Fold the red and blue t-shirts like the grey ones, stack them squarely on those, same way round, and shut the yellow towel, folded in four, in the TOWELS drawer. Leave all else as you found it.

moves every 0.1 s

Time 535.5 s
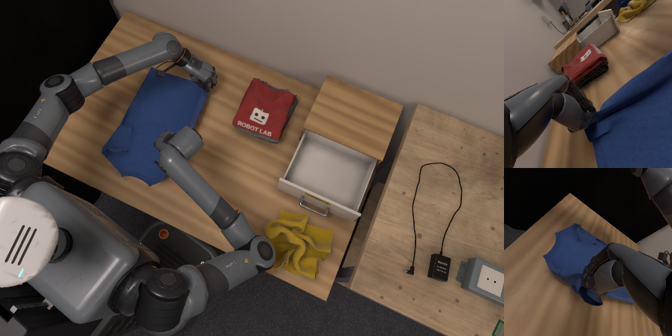C573 R440769346507600494419509558000t517543623i524553623m506553627r487548621e506744266 L464785419514599496405514529000t517464623i524450625m506453624r487453621e372720373

R474488513498506496500 L491497504498500494500
R473495513497506496500 L491499504498500494500
R472501513496507495500 L491501504498500494500
R472508513496507495500 L492502504498500493500
R472512513496506495500e479493526 L491503504498500493500
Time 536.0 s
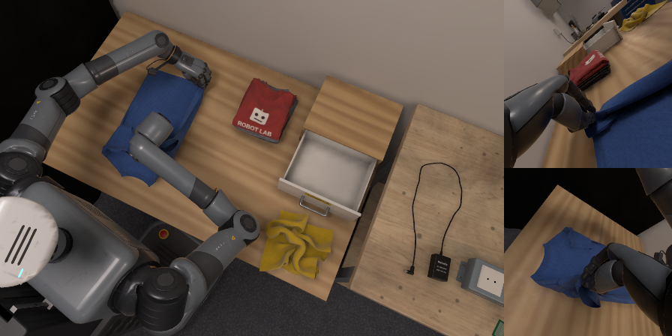C573 R425767353514598486428520566000t517543623i524553623m506553627r487548621e495741282 L459784421526596492408527528000t517464623i524450625m506453624r487453621e368722371

R473514513496506495500e484486526 L491504503498500494500
R475516512496506496500e483488523 L492505503498500494500
R478517510496506497500 L494505503498500494500
R481516509497505497500 L494504503498500495500
R484515508497505497500 L494504502498500495500
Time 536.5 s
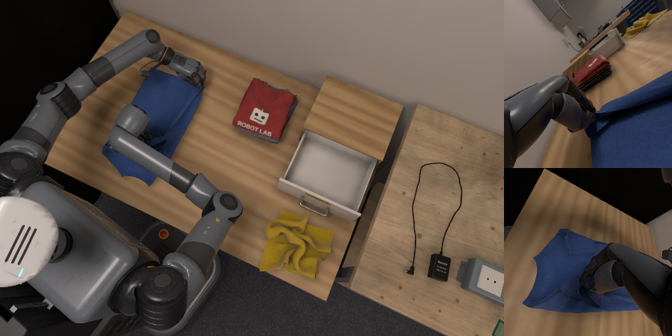C573 R412776359520595476438532572000t517544623i524553623m506553627r487548621e484737294 L456787423536593489412538527000t517464623i524450625m506453624r487453621e368726370

R486516507497504497500 L495505502498500495500
R488516506498503498500e486495509 L496505502499500496500
R489516505498503498500e491490510 L497505502499500496500
R491516504498503498500e493487512 L497505501499500496500
R492515504498503498500e493487511 L498506501499500497500
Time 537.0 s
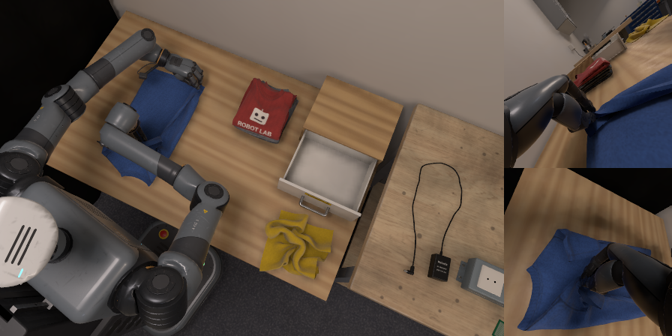C573 R406785362523592469444539574000t517544623i524553623m506553627r487548621e476733300 L454789423544589487415546526000t517464623i524450625m506453624r487453621e370728369

R492515504498503499500e492487510 L497506502499500497500
R493515504498503499500e491488509 L498505501499500497500
R496510502e495493506 L499504500499500498500
R499504501e498497503
R500501500500500500500 L500500500
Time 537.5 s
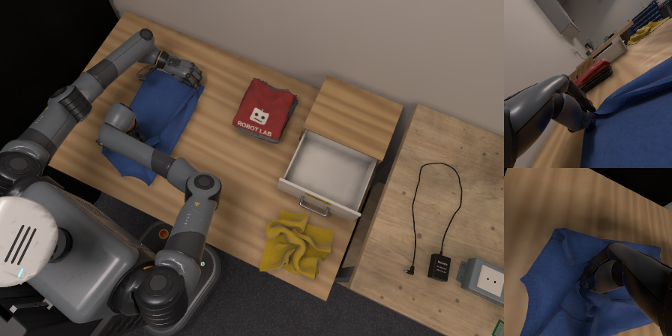C573 R403791363524591465448542574000t517544623i524553623m506553627r487548621e473728304 L453792424548587485417550525000t517464623i524450625m506453624r487453621e375728369

R500500499
hold
hold
R504493498502499501500e512494501 L501498499501500501500
R509486495503497502500e523487501 L503496499501500503500
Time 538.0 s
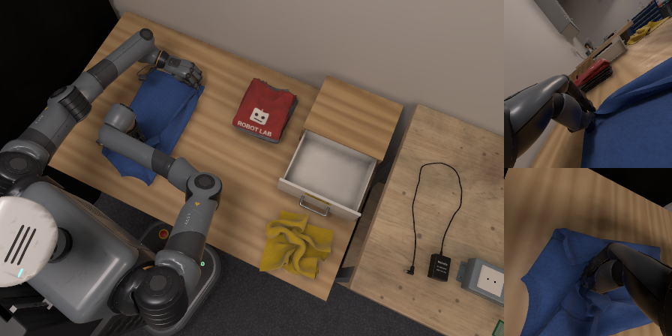C573 R403790363524591466447541574000t517544623i524553623m506553627r487548621e475727304 L453791424547587486417549526000t517464623i524450625m506453624r487453621e374728369

R513483494503496503500e526489498 L503495498501500504500
R515482493504496503500 L504494498502500504500
R517481492504495504500 L504495497502500505500
R519480490504494504500 L505494498501500505500
R523478488506493505500 L506493497502500506500
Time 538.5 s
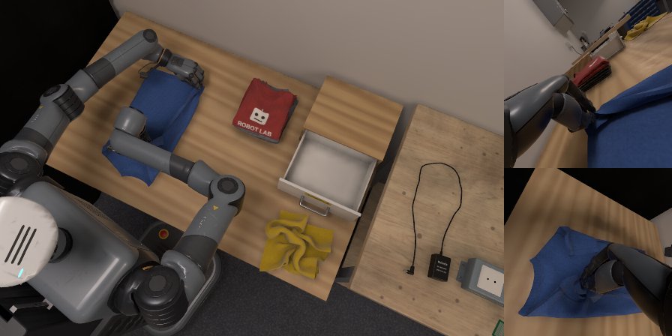C573 R411781360521595475439533572000t517544623i524553623m506553627r487548621e490723300 L454789423540591488413542527000t517464623i524450625m506453624r487453621e369727369

R526476487507492507500 L507492497503500508500
R529477485507491508500 L507493496503500509500
R530479485507491508500 L508494495503500509500e499488506
R530488486506492507500 L508496496503500509500
R528497487505493507500 L509498496502500508500
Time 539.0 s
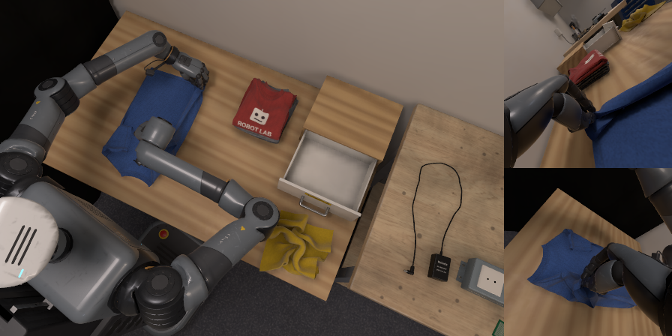C573 R427769352509599492424512564000t517544623i524553623m506553627r487548621e511722284 L458785421524597493408525529000t517464623i524450625m506453624r487453621e368722372

R525506488504494506500 L510502496502500507500
R523511489504495505500 L510503495503500506500
R520516490503496504500 L510504495503500506500
R518518491502496504500 L509505495502500505500
R516520493502497504500 L509506496501500504500
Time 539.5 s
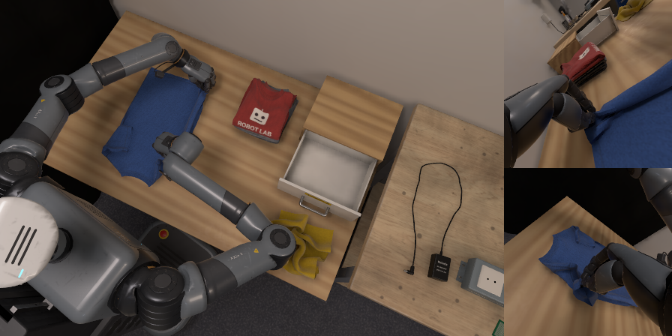C573 R439775346500600500418500557000t517544623i524553623m506553627r487548621e519725268 L463787419512599497405513530000t517464623i524450625m506453624r487453621e373720372

R513518494501498502500 L507505497501500504500
R502506499499500499500 L501501499500500500500
R491492505497503495500 L494496503499500495500
R484487508495505492500 L489495505498500492500
R481490509493506491500 L488496505497500491500
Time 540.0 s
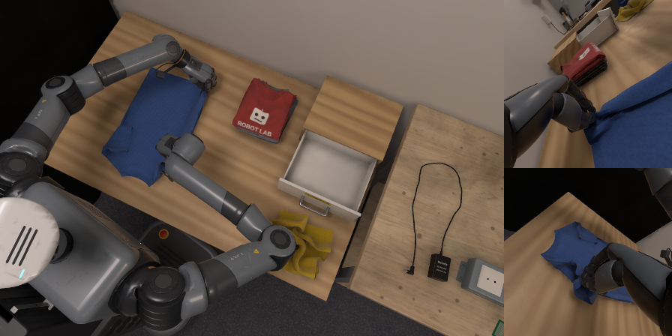C573 R439776347504600497419505559000t517544623i524553623m506553627r487548621e518725270 L463787419516599496406516529000t517464623i524450625m506453624r487453621e372721372

R478495510493508492500 L489498505497500491500
R477502511493509492500 L490500505497500491500
R475510512492510491500e472499536 L491502504497500491500
R473515514493511491500e468500535 L492504504497500491500
R474518513493510493500 L492506504497500491500
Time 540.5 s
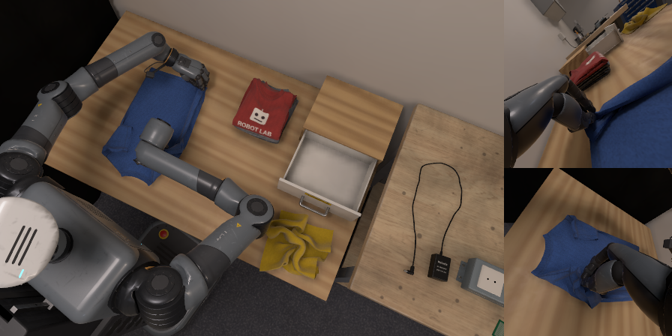C573 R426779353518596480433527570000t517544623i524553623m506553627r487548621e504724289 L458787422532594491410534528000t517464623i524450625m506453624r487453621e369725370

R478519511494509494500 L493506503497500491500
R483518508495507495500 L495506502497500492500
R486516507495506496500 L496506502498500493500
R488515506496505497500 L497505501498500494500
R490514505497504497500 L497505501498500496500
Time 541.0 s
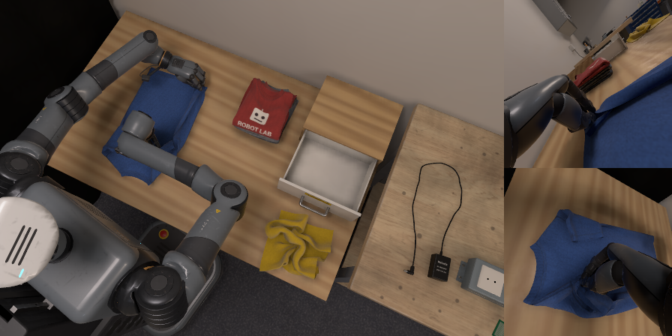C573 R417789357523591466446541574000t517544623i524553623m506552627r487548621e489727299 L456791423546588486416548526000t517464623i524450625m506453624r487453621e372729369

R495508502 L499503500499500497500
hold
hold
R500500500
hold
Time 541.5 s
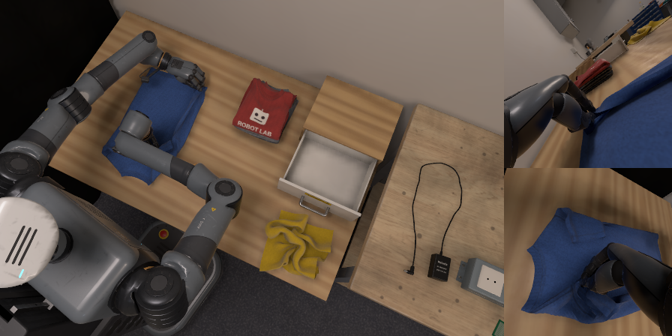C573 R415791357524591465448542574000t517544623i524553623m506552627r487548621e486727300 L455791423548586486417550526000t517464623i524450625m506453624r487453621e374729368

hold
hold
R503493496502498502500 L502496500501500503500
R506486492504496503500 L504493498501500505500
R509484490505495503500 L506492497502500506500
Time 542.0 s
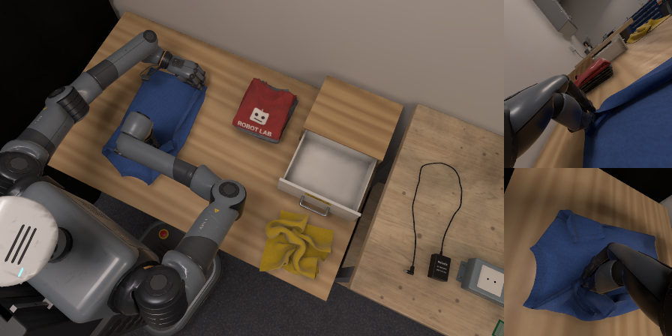C573 R416788356523592469445539574000t517544623i524553623m506552627r487548621e490727298 L456790422545588486416547526000t517464623i524450625m506453624r487453621e372728369

R510484489505495504500 L506492497502500507500e491492503
R512484488505494505500 L507493496502500508500e494490505
R515485486505494505500 L508494496503500508500
R518485484506493506500 L510495495503500508500
R521485482506492506500 L512495494503500509500
